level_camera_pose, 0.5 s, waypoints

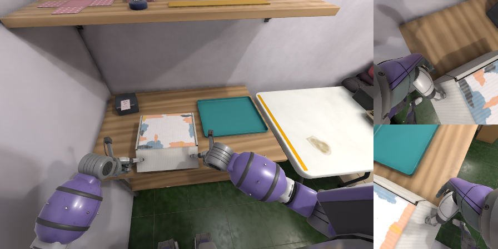R 57 607 289, -64 71 29, 77 61 19, 43, tips 19 7 124, 15 87 125, 6 43 75, -10 40 66. L -226 608 266, 63 67 39, 75 -66 -6, 40, tips 18 -9 124, 15 -85 125, 7 -44 74, -10 -40 66. Base. Head -9 52. Camera 1424, 0 78 62, 100 0 0
R514652322436571529577561519043t500500500i500500500m500500500r500500500 L444652316563567539575434494040t500500500i500500500m500500500r500500500 B500500500 E500500

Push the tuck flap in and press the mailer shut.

R514642323448582524575530559044t497499500i499500500 L443639319548580535587461471013t498487499i500519499r500500499 E501500
